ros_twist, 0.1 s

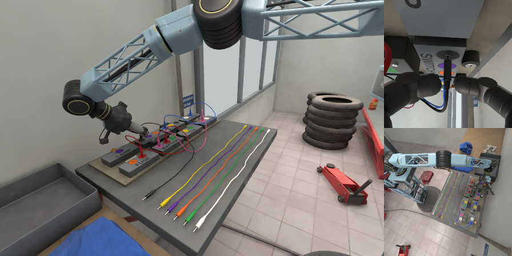R 912 -25 71, -15 -69 -71, 98 -20 -1, 14, tips 0 -20 158, 30 124 157, 0 18 160, -30 125 157. Base. Camera 416 526 378, 39 -84 -39, -91 -40 -5

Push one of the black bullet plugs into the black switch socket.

twist: {linear: {x: 0.000, y: 0.000, z: 0.000}, angular: {x: 0.00, y: 0.00, z: 0.00}}
gripper: {position: 0.012}
thumb: {thumb_x: 0.000, thumb_y: 0.025, thumb_z: -0.008}
index: {index_x: 0.000, index_y: 0.000, index_z: 0.000}
middle: {middle_x: 0.000, middle_y: -0.020, middle_z: 0.001}
ring: {ring_x: 0.000, ring_y: 0.000, ring_z: 0.000}
cmd_vel: {linear: {x: 0.000, y: 0.000}, angular: {z: 0.00}}
